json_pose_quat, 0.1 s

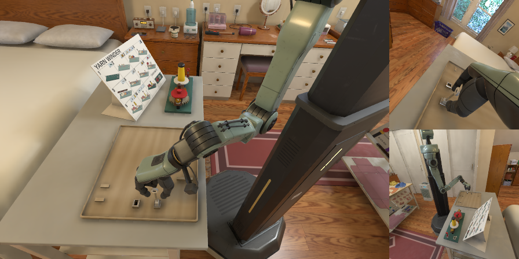R -5 491 87, -7 5 -100, 55 84 0, 16, tips 19 31 148, 20 81 150, 8 52 89, -13 49 80. Base. Camera -282 526 630, 62 -35 -70, -45 -89 5
{"arm": {"position": [-0.005, 0.491, 0.087], "rotation": [0.039, -0.284, -0.958, -0.013], "gripper": 0.016, "thumb": [0.019, 0.031, 0.148], "index": [0.020, 0.081, 0.150], "middle": [0.008, 0.052, 0.089], "ring": [-0.013, 0.049, 0.080]}, "base": [0.000, 0.000, 0.000]}

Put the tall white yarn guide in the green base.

{"arm": {"position": [-0.004, 0.491, 0.078], "rotation": [0.041, -0.284, -0.958, -0.014], "thumb": [0.019, 0.032, 0.148], "index": [0.021, 0.081, 0.150], "middle": [0.007, 0.052, 0.090]}}
